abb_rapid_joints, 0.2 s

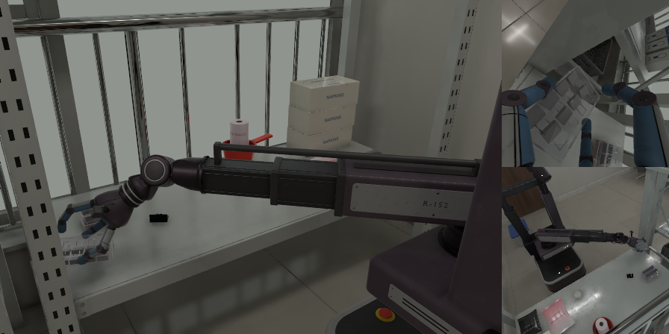R joints -47 110 128 28 -42 25, 579 683 102, 28 76 -59, 92 -2 40, 80, tips 0 -57 147, 32 18 145, -43 27 147. Torso joints 168. Camera -299 784 636, 77 -49 -41, -54 -84 0
MoveAbsJ [-47.2,109.9,127.7,27.6,-42.1,24.9], vmax, fine, tool0;
g_MoveTo 80.0;
Set_thumb [0.0,-56.9,146.6];
Set_index [31.5,18.2,145.1];
Set_middle [-43.0,27.1,146.7];
Set_torso [168.1];

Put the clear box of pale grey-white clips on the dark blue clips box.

MoveAbsJ [-47.1,108.7,126.5,28.4,-41.4,24.1], vmax, fine, tool0;
g_MoveTo 65.2;
Set_thumb [0.0,-47.9,146.7];
Set_index [31.2,18.1,145.1];
Set_middle [-35.4,15.6,145.6];
